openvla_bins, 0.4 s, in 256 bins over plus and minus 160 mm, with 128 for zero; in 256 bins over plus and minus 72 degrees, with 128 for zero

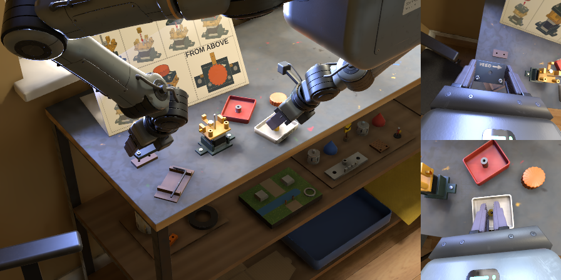R 163 -47 1758, -44 39 81, 62 -52 59, 15. L -147 5 1545, -33 33 89, 79 -41 44, 63. Base. Camera 1148, -2 -75 -66

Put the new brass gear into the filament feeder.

127 125 125 128 128 128 0 128 128 128 128 128 128 128 128 128 128
